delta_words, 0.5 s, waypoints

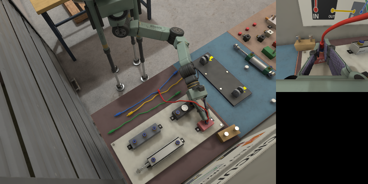R 253 872 281, 28 21 -94, -95 -3 -30, 11. Base. Camera 960, -8 90 44, 100 9 0

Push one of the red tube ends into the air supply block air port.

R right 2 down 32 near 9 tipaway 4 tipleft 2 close 11 B500500500
